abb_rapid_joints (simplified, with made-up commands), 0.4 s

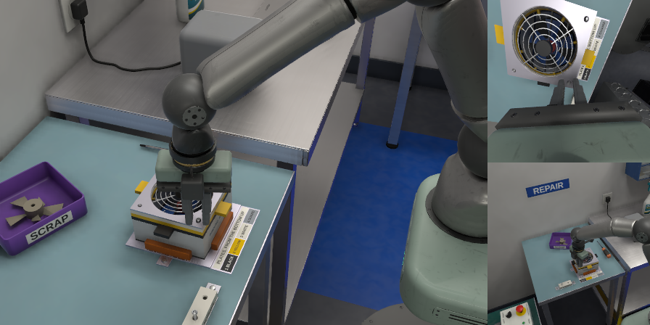R joints -31 25 1 98 -1 58 105, 478 276 895, 0 0 -100, -95 -30 0, 16. Torso joints 397. Base. Camera 191 894 1586, 24 -72 -65, -95 -32 0
MoveAbsJ [-31.1,24.5,1.4,97.5,-0.6,57.9,105.1], v10, fine, tool0;
g_MoveTo 16.1;
Set_torso [397.4];
Set_base [0.0,0.0,0.0];

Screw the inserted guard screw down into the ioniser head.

MoveAbsJ [-23.4,24.9,11.4,97.5,-5.6,58.2,58.5], v100, fine, tool0;
